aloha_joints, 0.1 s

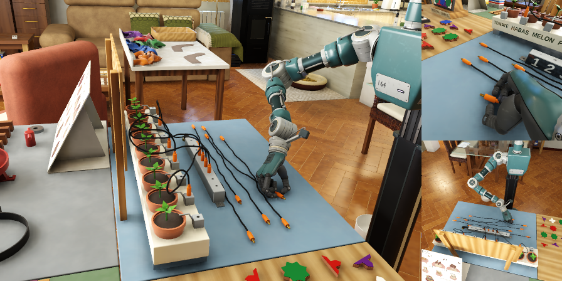R joints 52 42 -91 107 29 -32 80, 460 39 797, -15 49 -86, 96 29 0, 10, tips 18 30 106, 18 65 108, 6 43 74, -10 40 66, -21 39 60. Torso joints 716. Base. Camera 998 841 1414, -32 -85 -42, -94 33 5
[0.914, 0.735, -1.580, 1.862, 0.502, -0.553, 1.401, 0.10, 0.018, 0.030, 0.106, 0.018, 0.065, 0.108, 0.006, 0.043, 0.074, -0.010, 0.040, 0.066, -0.021, 0.039, 0.060, 0.716, 0.000, 0.000, 0.000]

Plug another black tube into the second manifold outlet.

[0.912, 0.734, -1.582, 1.860, 0.503, -0.554, 1.401, 0.09, 0.017, 0.031, 0.106, 0.018, 0.063, 0.108, 0.006, 0.044, 0.074, -0.010, 0.040, 0.066, -0.021, 0.039, 0.059, 0.716, 0.000, 0.000, 0.000]
